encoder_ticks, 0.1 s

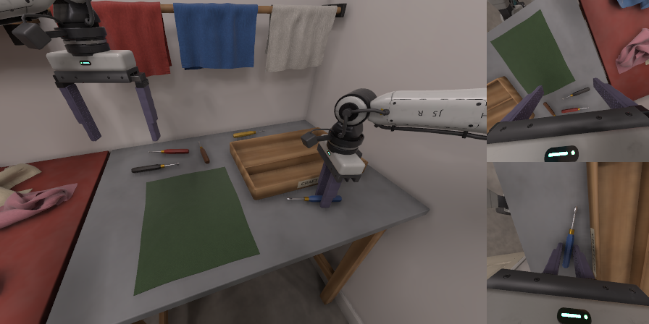R joints 111 36 -119 86 -72 76 -48, 522 -219 13, 0 0 -100, 100 3 0, 28. L joints 122 33 -109 64 -66 101 -151, 547 271 198, 0 0 -100, 0 100 0, 128. Torso joints 209. Base. Camera 157 0 412, 80 0 -60, 0 -100 0
3312,2456,699,3030,1234,2913,1505,28,3436,2428,811,2779,1296,3200,329,128,209,0,0,2048

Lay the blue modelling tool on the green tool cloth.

3312,2456,699,3030,1234,2913,1505,24,3436,2428,811,2779,1296,3200,329,128,209,0,0,2048
